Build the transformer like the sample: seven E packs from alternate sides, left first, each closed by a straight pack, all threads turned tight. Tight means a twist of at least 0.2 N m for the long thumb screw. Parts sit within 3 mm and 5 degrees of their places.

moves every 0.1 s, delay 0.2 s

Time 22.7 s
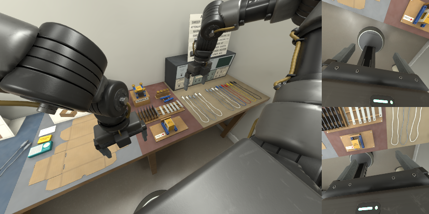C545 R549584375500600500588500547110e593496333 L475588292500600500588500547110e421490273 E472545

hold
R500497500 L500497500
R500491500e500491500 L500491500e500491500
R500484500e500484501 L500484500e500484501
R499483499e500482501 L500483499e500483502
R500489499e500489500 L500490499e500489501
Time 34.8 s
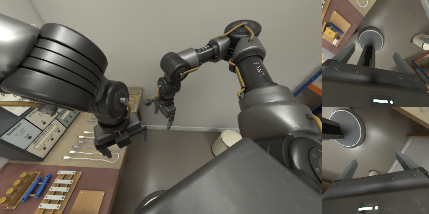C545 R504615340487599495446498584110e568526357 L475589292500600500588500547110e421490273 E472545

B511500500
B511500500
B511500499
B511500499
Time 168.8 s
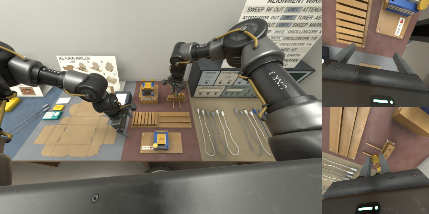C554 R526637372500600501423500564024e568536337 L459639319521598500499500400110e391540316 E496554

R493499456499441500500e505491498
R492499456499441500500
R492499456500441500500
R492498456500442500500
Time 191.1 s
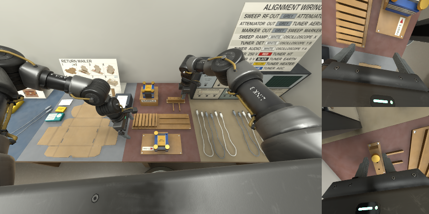C554 R545658391500600500499500400033e565559337 L459645319521598500499500400110e392544317 E496554

R500499500
hold
R500498500
R500494500
R500489500
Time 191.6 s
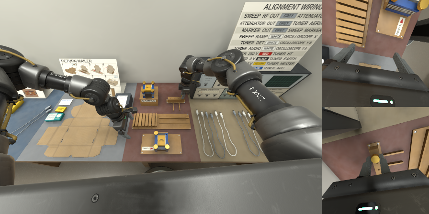C554 R545658391500600500499500400024e565559337 L459645319521598500499500400110e392544317 E496554

R500484499e505493501
R500481499e506494501
R501480500e506492501
R501480500e505488501
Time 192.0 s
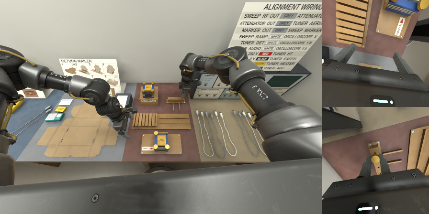C554 R545653391499600501499501400024e567556338 L459645319521598500499500400110e392545317 E496554

R500480500e504486501
R498482496500498500500e506486500
R493490485499494500500e513488499
R489496473499489500500
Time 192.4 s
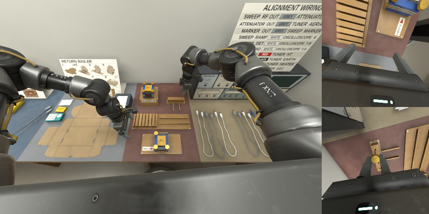C554 R545645391500600501500501400024e570551338 L459646319521598500499500400110e392545317 E496554

R483500457499483500500
R478496450500479500500
R476498444500478500500
R475498443500477500500
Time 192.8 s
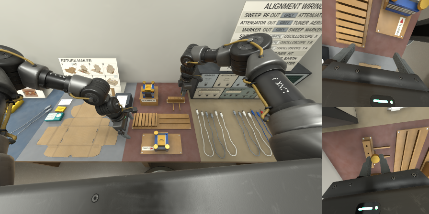C554 R539642377500600500519500402024e579545337 L459644319521598500499500400110e392544317 E496554

R476499443499476500500
R476499444499477500500
R476498444499477500500
R475498443499477500500e478494501
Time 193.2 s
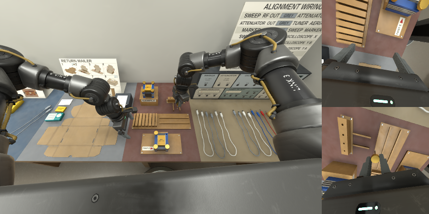C554 R529642354500600501551501414024e579542337 L459645319521598500499500400110e392544317 E496554

R476499445500477500500
R477499446500478500500
R480498454499481500500
R484499462499484500500
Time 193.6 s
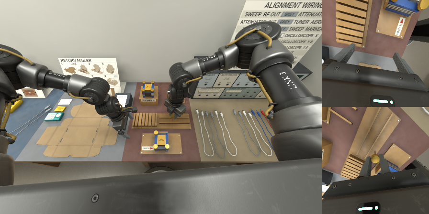C554 R519640330500600501577501436024e569539337 L459643319521598500499500400110e392543317 E496554

R488499473500488500500
R492499482500493500500
R496500491
R499500497499499500500
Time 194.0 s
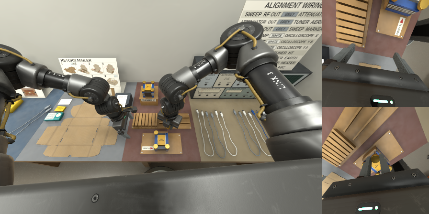C554 R512639315500600501589501454024e560540337 L459643319521598500499500400110e392543317 E496554

hold
hold
R499503499498500499500
R499505498497500499500
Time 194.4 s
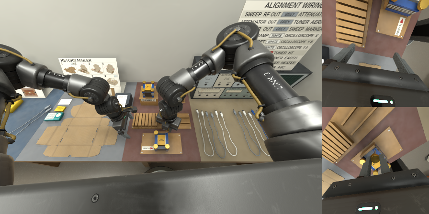C554 R512639314500600500589500455024e559540337 L459643319521598500499500400110e392543317 E496554

R499506498
R500507499499498500500
R501508500500488500500
R501510501500477500500
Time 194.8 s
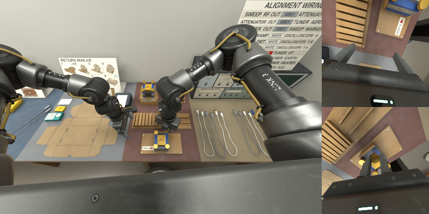C554 R511642313500600497590498456024e559542337 L459643319521598500499500400110e392543317 E496554

R500512500500470500500
R500513500500467500500
R501513500500467500500e492505499
R500512500500469500500e491503499
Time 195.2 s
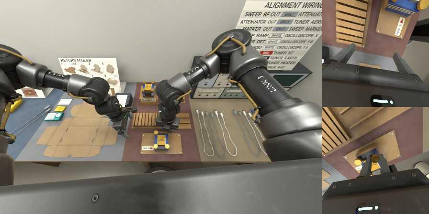C554 R511646313502600497599498489024e557545337 L459643319521598500499500400110e392543317 E496554

R500509500500480500500
R500506500
R501503500500503500500
R500500500500511500500
